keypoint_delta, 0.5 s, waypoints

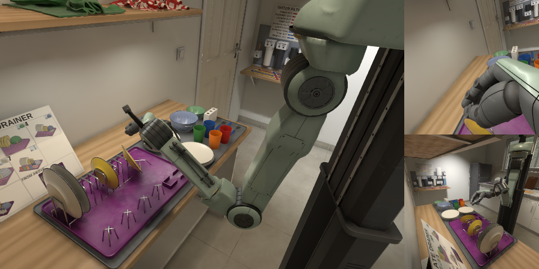R -221 476 772, -73 59 34, 40 -4 92, 0, tips 20 53 147, 30 63 149, 7 59 148, -13 51 71. Base. Camera 726, 5 52 85, 100 -9 0

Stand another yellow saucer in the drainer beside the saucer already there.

R491491487494502472492507472t503519492i498490496m500492496r500501497 B500500500
